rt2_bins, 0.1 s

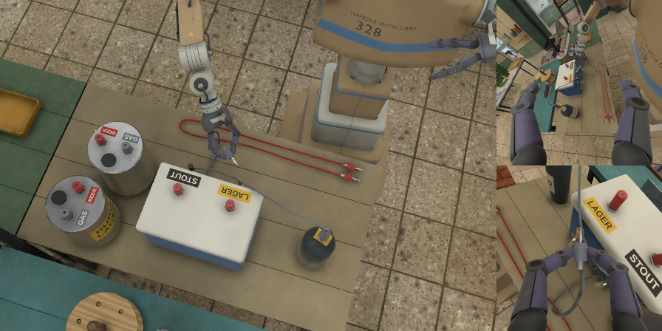R 437 -396 248, 56 42 -71, 71 -68 16, 13, tips 0 -14 144, 0 16 146. L 262 77 632, 16 -89 -43, -89 6 -46, 126, tips 0 75 146, 0 -74 147. Base. Camera 1004 -257 1703, -35 -5 -94, -18 98 2

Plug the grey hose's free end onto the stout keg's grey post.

0 128 118 134 107 120 142 255 128 128 128 128 128 128 128 128 128 128 128 128 0 128 128 128 128 128 128 128 128 128
